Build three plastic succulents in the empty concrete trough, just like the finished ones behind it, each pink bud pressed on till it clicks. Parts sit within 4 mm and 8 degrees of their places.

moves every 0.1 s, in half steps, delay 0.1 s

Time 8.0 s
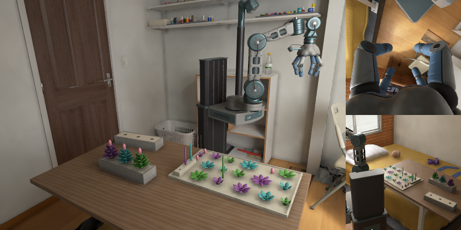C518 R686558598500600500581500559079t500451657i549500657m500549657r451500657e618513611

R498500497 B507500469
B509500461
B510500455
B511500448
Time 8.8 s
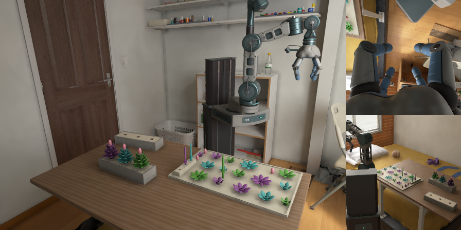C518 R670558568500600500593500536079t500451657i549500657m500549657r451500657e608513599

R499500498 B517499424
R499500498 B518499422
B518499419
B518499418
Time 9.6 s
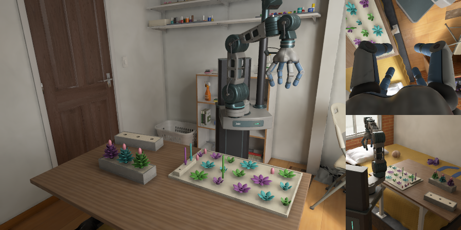C518 R624558529500600500599500488079t500451657i549500657m500549657r451500657e583513586

B516499425
B515499430
B515499435
B514499441
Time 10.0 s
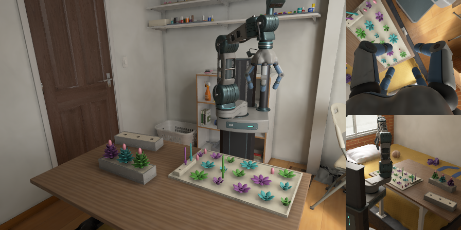C518 R596558520500600500594500466079t500451657i549500657m500549657r451500657e570513584

B512499447
B510499454
B509499461
B507499469
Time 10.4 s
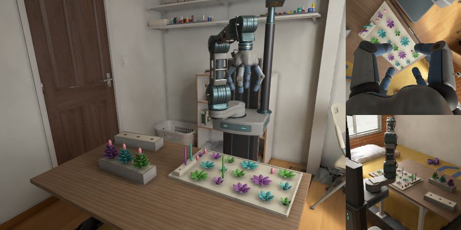C518 R575558517500600500587500451079t500451657i549500657m500549657r451500657e560513585

R502500499 B505499477
B504499485
B502499493
R502500499
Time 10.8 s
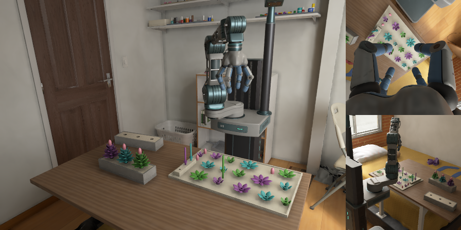C518 R565558517500600500583500444079t500451657i549500657m500549657r451500657e555513585

hold
hold
hold
hold
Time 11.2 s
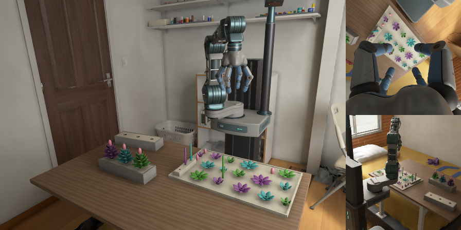C518 R565558517500600500583500444079t500451657i549500657m500549657r451500657e555513585

R500502500t500501500i499500500m500499500r501500500 B500500500
R496512493500502500500t500512500i488500500m500488500r512500500
R491526484500506500500
R486546471500510500500t500512500i488500500m500488500r512500500
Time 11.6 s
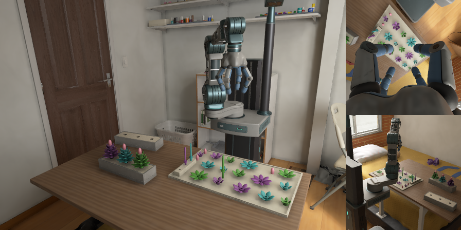C518 R565559516500600500582500443068t500457657i544500657m500544657r456500657e555513585

R480562461500512500500t500511500i488500500m500488500r512500500
R475576452500514500500t500511500i488500500m500488500r512500500
R474584446500516500500i492500500m500492500r508500500
R473588444500516500500t500503499i495500498m500495498r505500498
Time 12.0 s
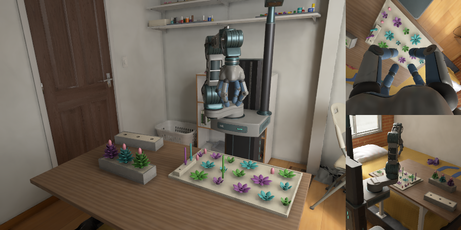C518 R560574507500600500576500435040t500471657i530500657m500530657r470500657e555514580

R471588445498516501500t500503500i496500500m500496500r504500500
R472588447498518501500i497500499m500497499r503500499
R472588447497518499500t500504499i493500498m500493498r507500498
R475590448497516499500t500501500i499500500m500499500r501500500
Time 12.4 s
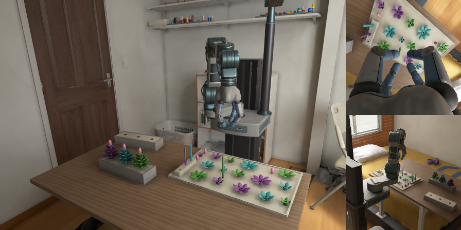C518 R554593495500600501567501426032t500475657i526500657m500526657r474500657e554516567

R477590451498514501500t500503499i496500499m500496499r504500499
R482582460498512501500t500499500i502500501m500502501r498500501
R488570470498508501500t500503499i496500499m500496499r504500499
R490552483498506501500t500499501i501500501m500501501r499500501
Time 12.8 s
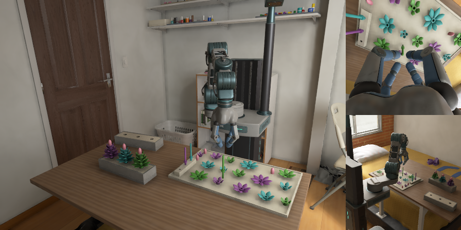C518 R550611485500600501560501420028t500476656i523500656m500523656r477500656e553521554

R496536493t500503500i496500499m500496499r504500499
R499518498t500503499i496500498m500496498r504500498
Rt500499500i503500501m500503501r497500501
Rt500497501i504500502m500504502r496500502
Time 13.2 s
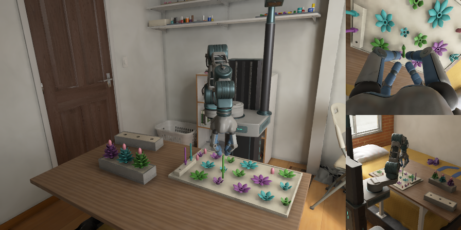C518 R549618484500600500558500419021t500479656i520500655m500520655r480500655e553524550

hold
hold
hold
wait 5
R502514499
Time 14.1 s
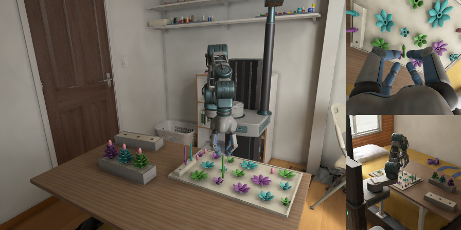C518 R549618484500600500558500419029t500476657i524500657m500524657r476500657e553524550

R503530501
R501546502
R500554500
R500556500
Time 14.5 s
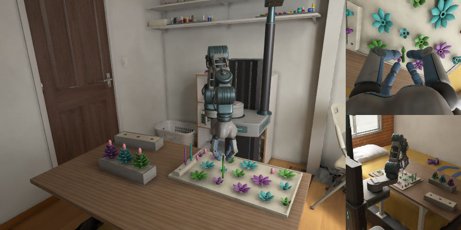C518 R549625484500600500558500419029t500476657i524500657m500524657r476500657e553525548

R500552500
R500538500497500499500
R500526500
hold
